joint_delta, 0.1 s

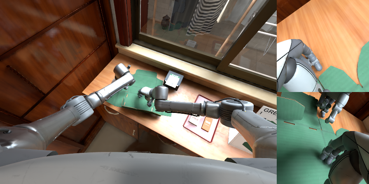R joints 38 30 -83 86 15 -35 47, 554 -25 18, 0 0 -100, 71 71 0, 60, tips 12 12 134, 25 89 135, 7 88 135, -11 89 131. L joints 36 12 -46 60 20 -84 114, 647 144 16, -11 -34 -93, -31 -88 36, 27, tips 15 -21 122, 17 -80 124, 7 -47 81, -11 -44 72. Torso joints 931. Base. Head 2 58. Camera 122 1 815, 53 2 -85, 4 -100 0

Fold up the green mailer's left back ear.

R492494502485494509501497t501505500i500503500m500502501r500500500 L501491498497495498507499t500500500i500501500m500500500r500501499 B500500500
